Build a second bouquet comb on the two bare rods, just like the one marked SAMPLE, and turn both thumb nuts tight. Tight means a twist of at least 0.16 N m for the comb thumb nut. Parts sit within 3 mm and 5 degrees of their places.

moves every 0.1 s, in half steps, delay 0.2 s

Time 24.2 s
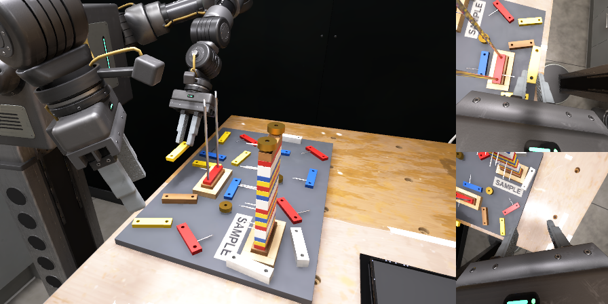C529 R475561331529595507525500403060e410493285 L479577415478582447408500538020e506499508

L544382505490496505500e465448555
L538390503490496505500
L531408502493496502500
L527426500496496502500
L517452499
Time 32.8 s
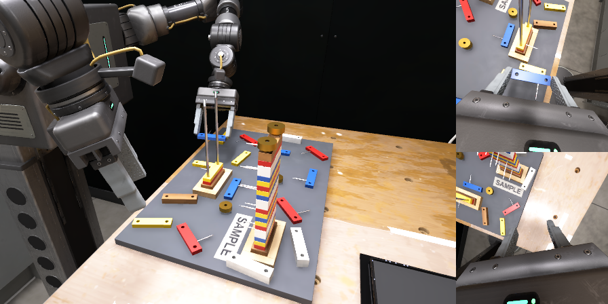C529 R475561331529595507525500403060e410493285 L492584431493578437401500511079e502504531

R499500499 L492390435497414500500e441320344
L491402439499416499500
L491410445500414500500
L491420448500416500500
L493432455500416500500
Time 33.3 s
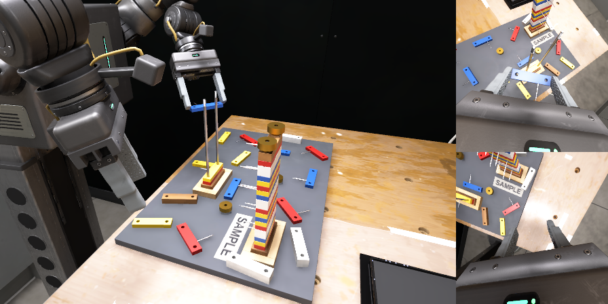C529 R475561331529595507525500403060e410493285 L490558416536577446417500445079e485463496

L496446461501424501500
L500462470500436503500e409474407
L501478479500456503500e460498441
L502492489500474503500
L504500496501486501500
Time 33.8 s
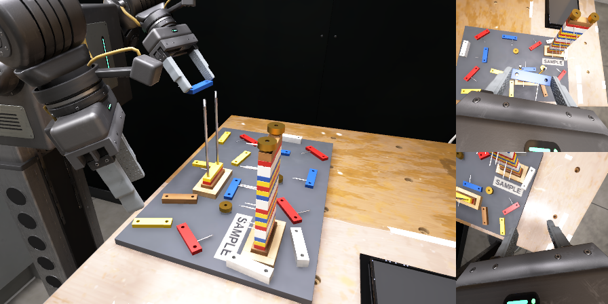C529 R475561331529595507525500403060e410493285 L489546407558577475461500408079e457449469

L504502498500492500500
hold
L499500499
hold
hold
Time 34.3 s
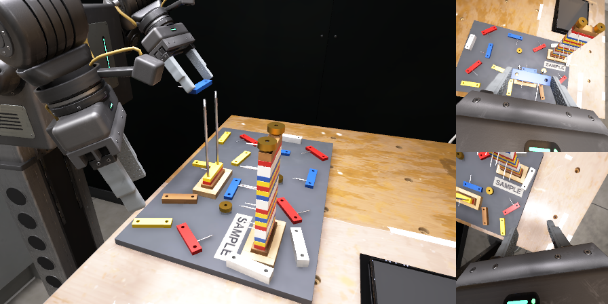C529 R475561331529595507525500403060e410493285 L489546406559578479466500406079e457450465

hold
L506500500
L511502497
L517504494
L520506494500498500500
L520506494
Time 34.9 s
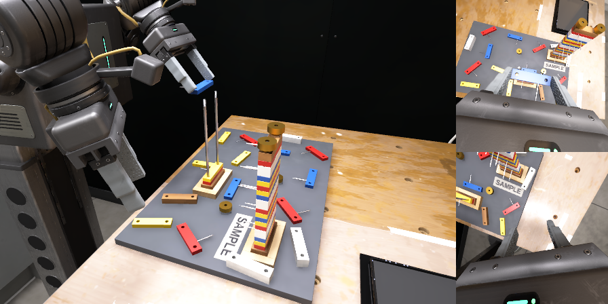C529 R475561331529595507525500403060e410493285 L491546405559578478465500406079e458451465

L517506494
L513506495
L507506498
L503506500
L500506500
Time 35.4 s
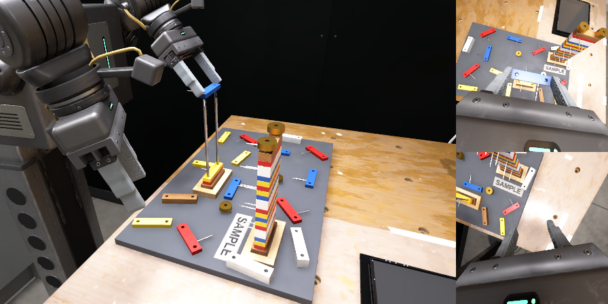C529 R475561331529595507525500403060e410493285 L495548404559578479466500406079e460453464

L500508500
L500510500
hold
hold
hold
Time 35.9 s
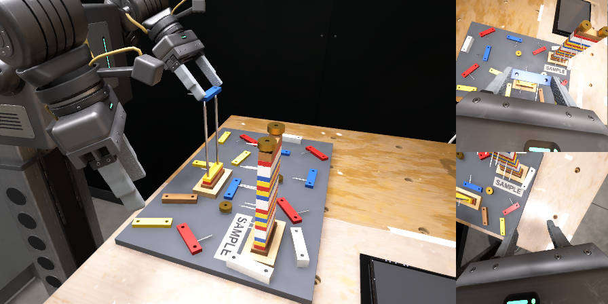C529 R475561331529595507525500403060e410493285 L495550404559578479466500406079e461454463

L499500501
hold
L500514500
L500538500
L500570500
L500594500e553566449
L500612500e583598443
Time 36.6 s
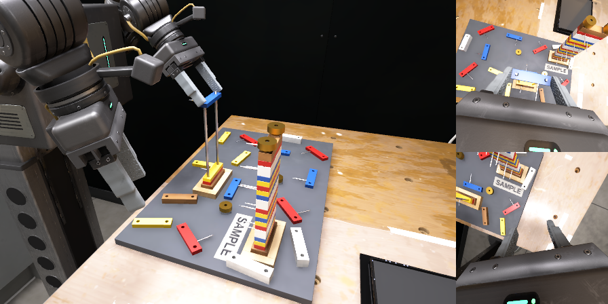C529 R475561331529595507525500403060e410493285 L495556404559578479466500406079e464457459

L500618500e594620446
L501618501e574622444
L500616500e556620446
L499602501e538606453
L497584500e533590468
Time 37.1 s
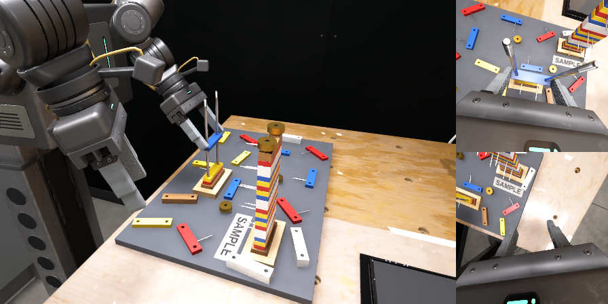C529 R475561331529595507525500403060e410493285 L495583404559578479466500406079e481483446

L500556500e522564482
L500532500
hold
hold
L500500500
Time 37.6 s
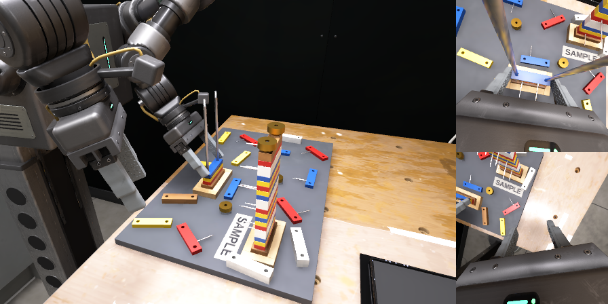C529 R475561331529595507525500403060e410493285 L495596404559578479466500406079e486497441

hold
hold
L500500500500500500514
L500500500500500500510
hold
hold
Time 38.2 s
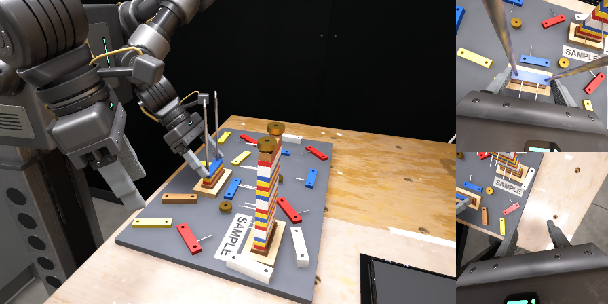C529 R475561331529595507525500403060e410493285 L495596404559578479466500406091e486497441

L497494503
L493484504
L483464509500502500500
L474444519500508503500e478434521
L480450547502516504500e498426550
